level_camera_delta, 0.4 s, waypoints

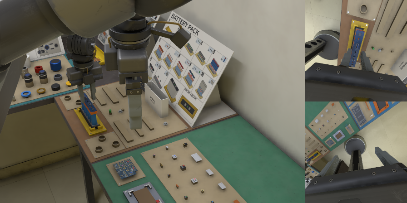R -40 411 616, 0 100 0, 10 0 -99, 110. L -237 771 1193, 0 100 0, 90 0 44, 29. Base. Camera 868, -1 55 83, 100 1 0

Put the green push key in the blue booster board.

R500500499 L541503519499499500500 B500500500
